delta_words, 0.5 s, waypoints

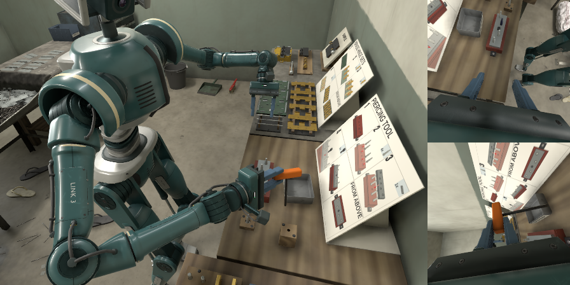R 144 537 523, 82 12 56, 1 97 -22, 21. L 155 578 899, -13 82 -56, -97 1 24, 62. Base. Camera 1548, -4 62 78, 100 6 0

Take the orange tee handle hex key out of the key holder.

R right 1 near 66 tipaway 13 cw 22 tipright 2 close 8 B500500500
